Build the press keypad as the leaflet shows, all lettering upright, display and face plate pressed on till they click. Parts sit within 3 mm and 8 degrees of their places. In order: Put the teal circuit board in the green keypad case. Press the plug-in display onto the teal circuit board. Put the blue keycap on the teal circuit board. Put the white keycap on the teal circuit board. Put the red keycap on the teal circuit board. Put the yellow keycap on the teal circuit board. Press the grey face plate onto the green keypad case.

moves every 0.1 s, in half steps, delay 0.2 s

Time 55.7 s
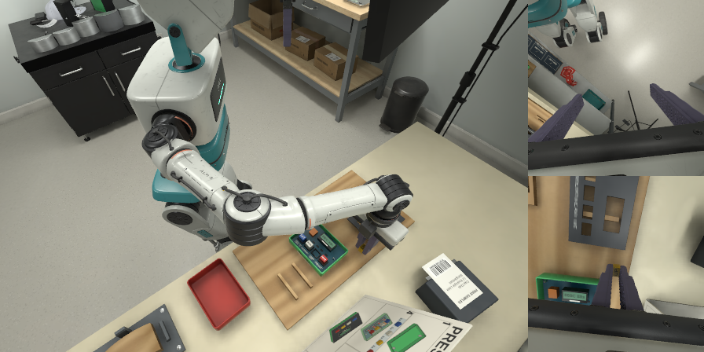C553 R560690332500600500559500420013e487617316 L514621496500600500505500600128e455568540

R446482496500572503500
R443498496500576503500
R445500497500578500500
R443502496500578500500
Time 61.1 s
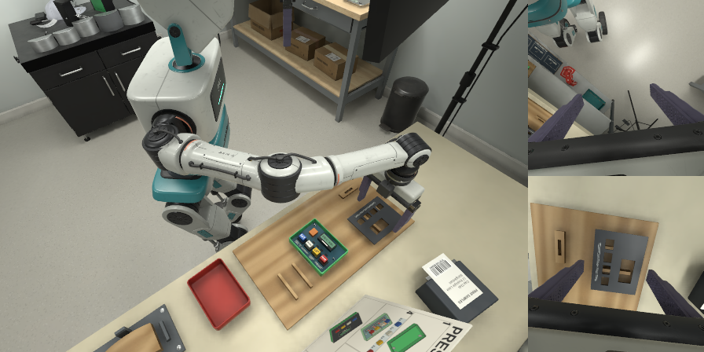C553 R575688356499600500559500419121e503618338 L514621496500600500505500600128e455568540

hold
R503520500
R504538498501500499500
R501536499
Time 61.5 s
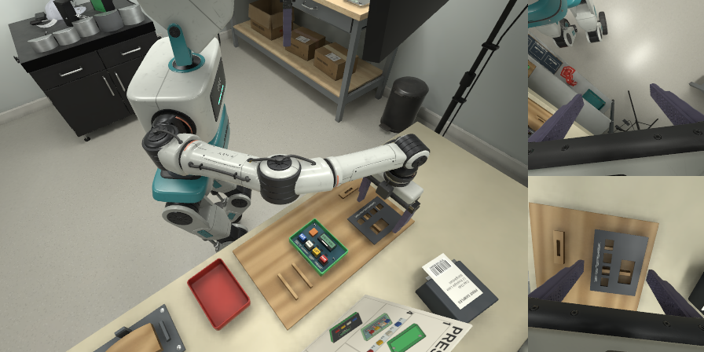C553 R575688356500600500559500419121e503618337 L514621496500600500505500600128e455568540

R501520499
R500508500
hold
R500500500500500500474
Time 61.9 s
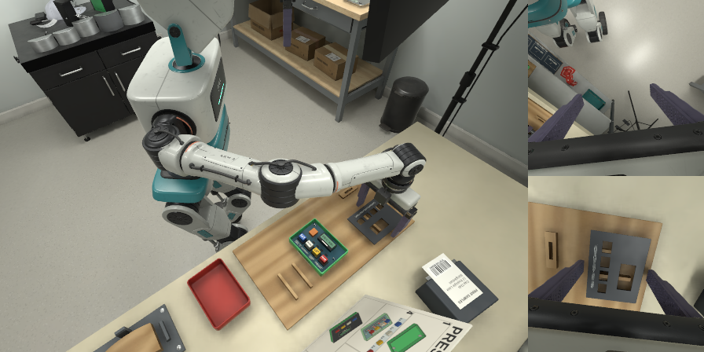C553 R576695356501600501559500419121e503621337 L514621496500600500505500600128e455568540

hold
hold
hold
hold
hold
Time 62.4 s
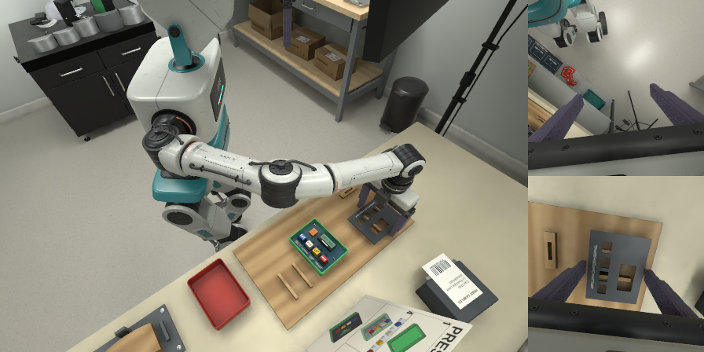C553 R576695356501600501559500419105e503621337 L514621496500600500505500600128e455568540

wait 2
R500478500
R496454499500496500500
R480438492500480500500
R461438482500462500500
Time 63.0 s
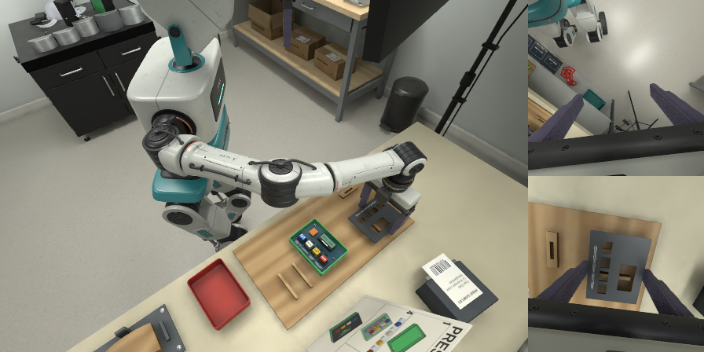C553 R576692356501600501559500419105e503620337 L514621496500600500505500600128e455568540

R446458473500446500500
R434484470500436503500e453484436
R431498470500434503500e451490439
R433500469500434503500
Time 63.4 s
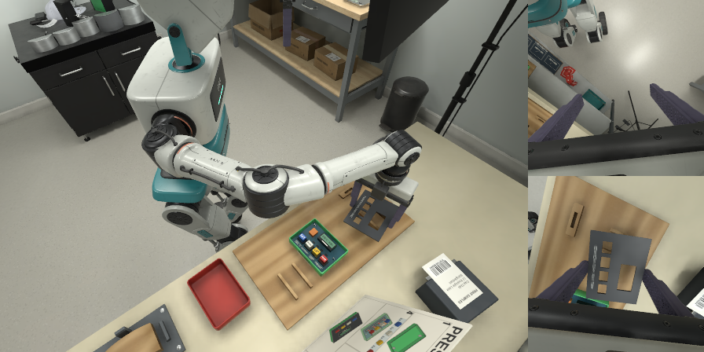C553 R566681352502600500582499443105e496614328 L514621496500600500505500600128e455568540

R433500469500432503500
R431500470500432503500
R431500470500432503500
R433500469500432503500
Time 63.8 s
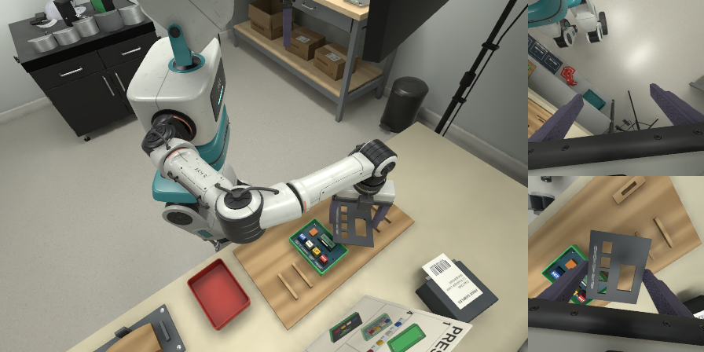C553 R551681345501600500600499491105e485613315 L514621496500600500505500600128e455568540

R433502469500434503500
R439506472499438501500
R450514477499450501500
R460524484500462503500
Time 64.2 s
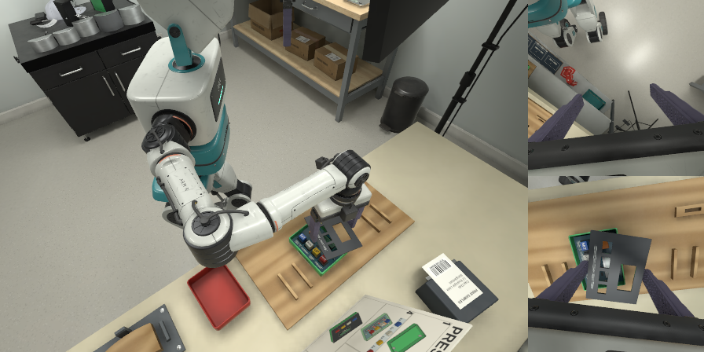C553 R537681339501600500591499540105e472616305 L514621496500600500505500600128e455568540

R477530489500478503500
R491528495
R497516500500498500500
hold
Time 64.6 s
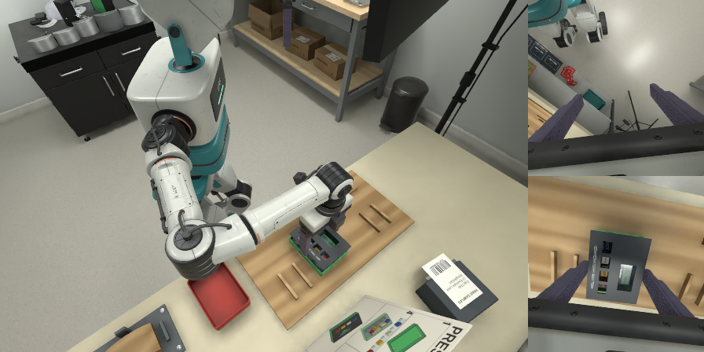C553 R529687336500600500579500561105e464619300 L514621496500600500505500600128e455568540

hold
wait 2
R501502499
R501506499
R500510500
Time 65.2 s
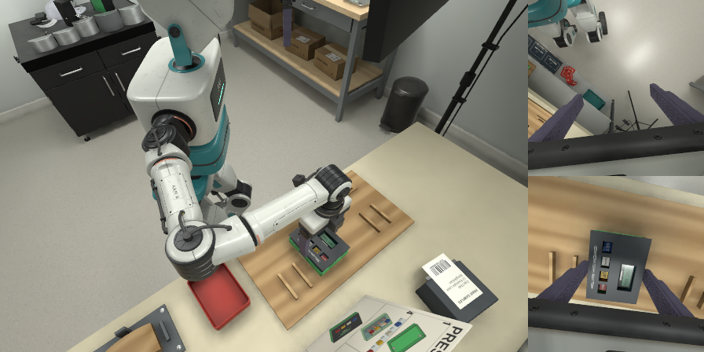C553 R529688336500600500579500562105e464620300 L514621496500600500505500600128e455568540

R500510500
R500510500
R500510500
R500512500e501494501
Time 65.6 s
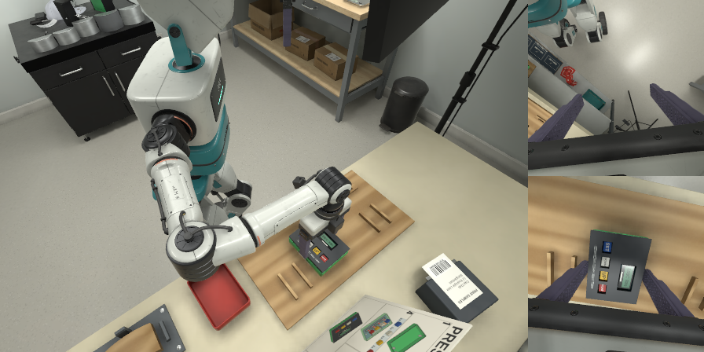C553 R529690336500600500579500562105e464620300 L514621496500600500505500600128e455568540

R500508500
hold
hold
R500508500
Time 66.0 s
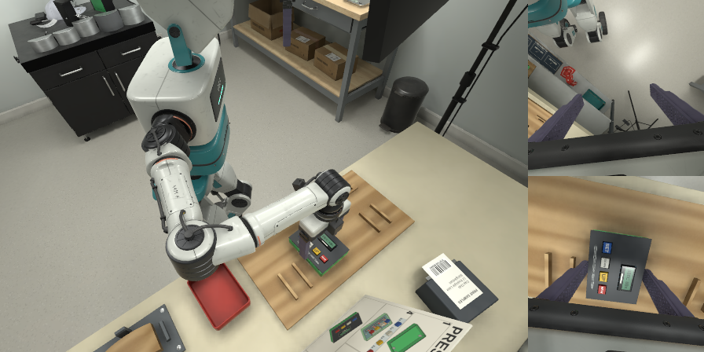C553 R529692336500600500579500562105e464619300 L514621496500600500505500600128e455568540

R500512500
R500518500
R500522500
R500526500
R500528500
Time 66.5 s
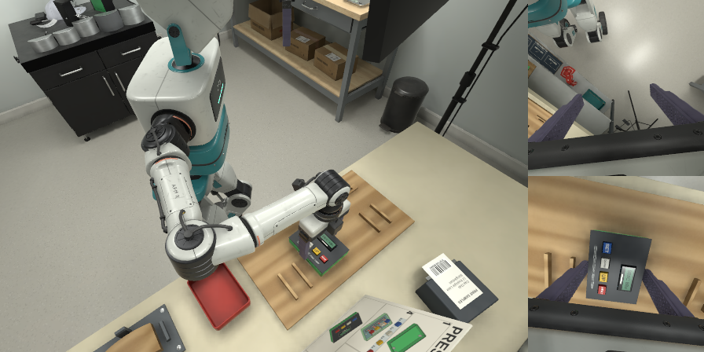C553 R529692336500600500579500562105e464620300 L514621496500600500505500600128e455568540

R500530500
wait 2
R500516500
R500504500501500501512
R500502500
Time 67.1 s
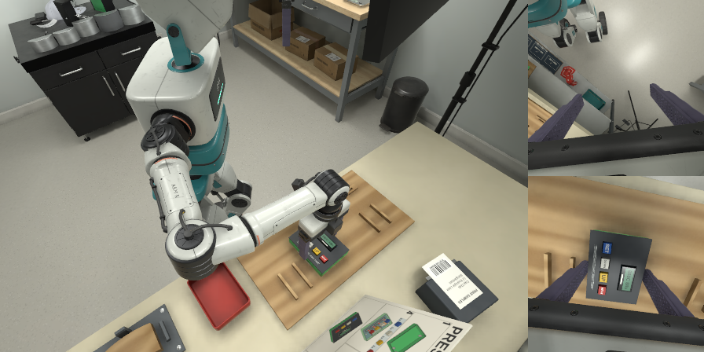C553 R529692336501600499579500562105e464620300 L513621496500600500505500600128e455568540

hold
hold
R500496500500500500511
R500478500
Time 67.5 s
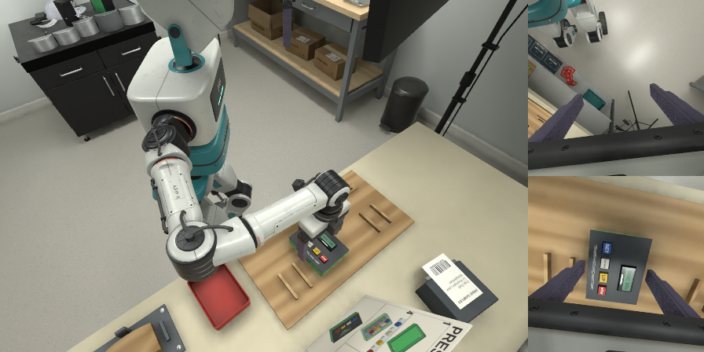C553 R529692336500600500579500562117e464620300 L514621496500600500505500600128e455568540

R500458500
R500432500
R500416500
R501414501
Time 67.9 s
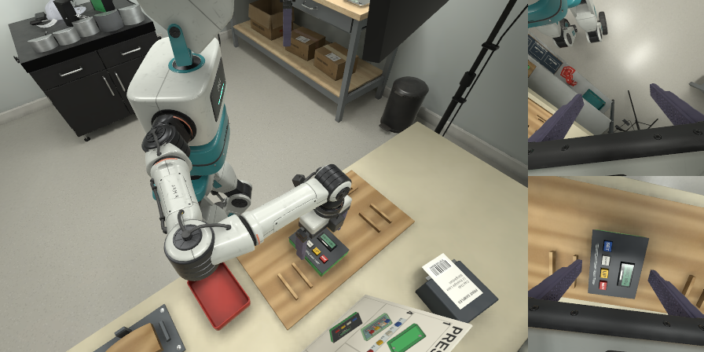C553 R529686336500600500579500562128e463619300 L514621496500600500505500600128e455568540

R501426501
R500444500
R500462500
R500480500
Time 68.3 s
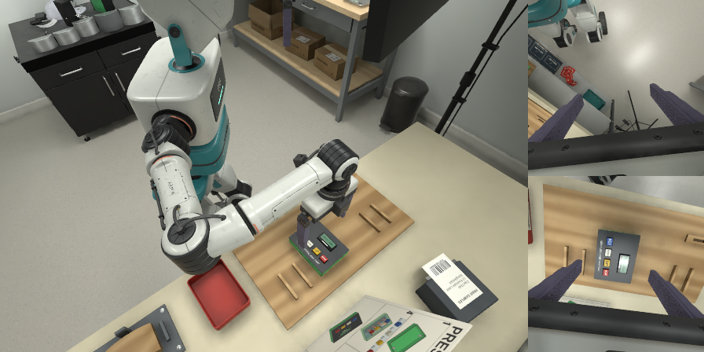C553 R529668336501600500579500562128e464614301 L514621496500600500505500600128e455568540

hold
hold
hold
hold
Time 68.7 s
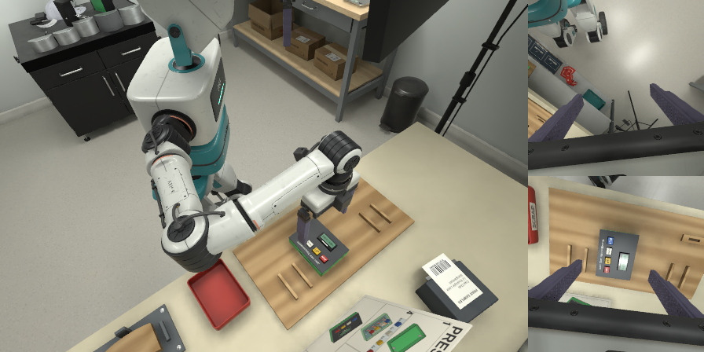C553 R529665336500600500579500562128e464613302 L514621496500600500505500600128e455568540

R500502500
hold
R500502500
hold
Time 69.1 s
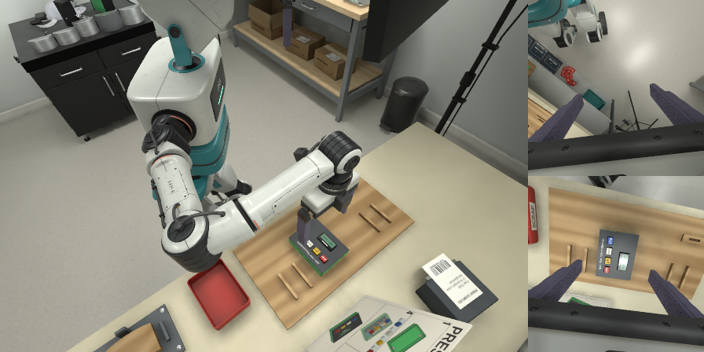C553 R529665336500600500579500562128e465613302 L514621496500600500505500600128e455568540

hold
hold
hold
hold
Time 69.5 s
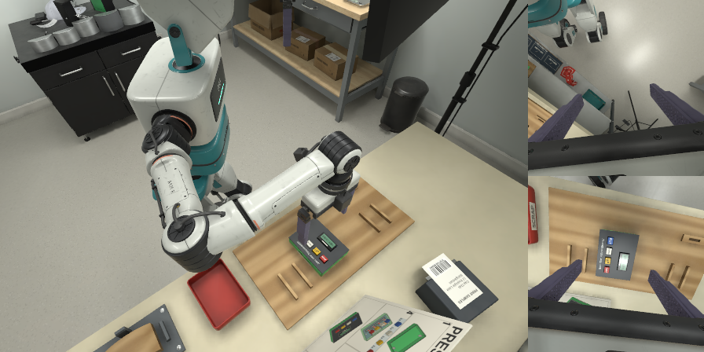C553 R529665336500600500579500562128e465613302 L514621496500600500505500600128e455568540

done
